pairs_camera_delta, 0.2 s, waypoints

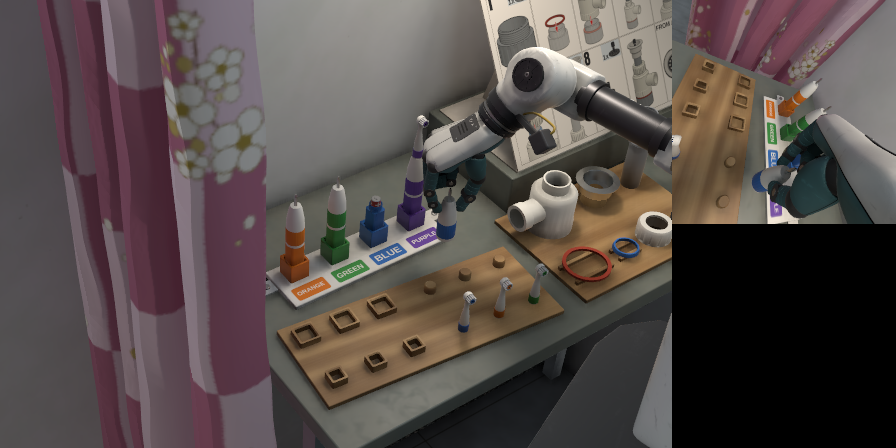R 155 -28 1551, -4 75 66, -99 5 -11, 8, tips 15 29 124, 16 61 125, 7 44 66, -10 40 59, -21 40 53. Base. Camera 1930, 4 -75 -66

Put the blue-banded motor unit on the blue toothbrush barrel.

position x=-36 y=-29 z=-2 rotation rx=+0.0 ry=-1.5 rz=-1.3 grip=-8 thumb thumb_x=+1 thumb_y=+10 thumb_z=-3 index index_x=+1 index_y=-9 index_z=-3 middle middle_x=+0 middle_y=+0 middle_z=-2 ring ring_x=+0 ring_y=+1 ring_z=-2 little little_x=+0 little_y=+1 little_z=-1 | base forward=+1 left=+1 turn_left=+0.0
